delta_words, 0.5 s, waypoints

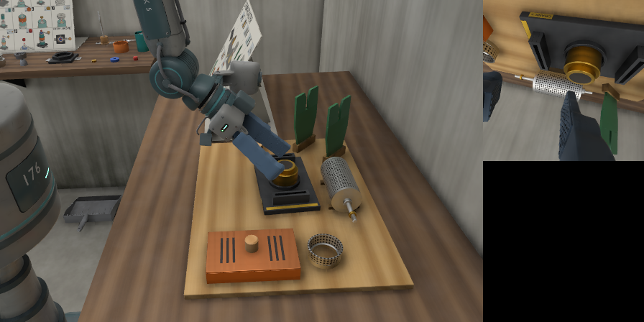R 62 411 660, 77 63 -10, 13 0 99, 72. Base. Camera 1362, -2 55 84, 100 4 0

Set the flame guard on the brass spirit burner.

R right 44 down 26 near 148 tipaway 1 cw 10 tipleft 3 B500500500
